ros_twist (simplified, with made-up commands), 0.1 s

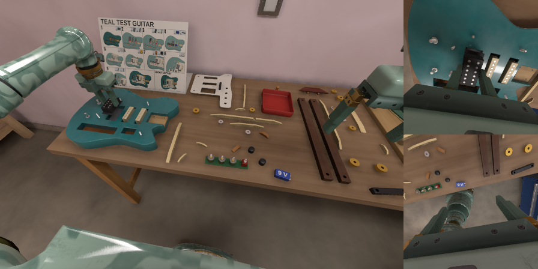R 393 -265 1120, 0 0 -100, 0 -100 0, 110. L 548 445 958, 0 0 -100, 1 -100 0, 37. Base. Head 10 52. Camera 142 13 1362, 61 11 -79, 17 -98 0

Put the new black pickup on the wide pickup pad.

right_twist: {linear: {x: 0.000, y: 0.000, z: 0.000}, angular: {x: 0.00, y: 0.00, z: 0.00}}
right_gripper: {position: 0.110}
left_twist: {linear: {x: 0.004, y: 0.006, z: -0.010}, angular: {x: 0.00, y: 0.00, z: 0.00}}
left_gripper: {position: 0.027}
cmd_vel: {linear: {x: 0.000, y: 0.000}, angular: {z: 0.00}}
head: {pan: 0.00, tilt: 0.00}
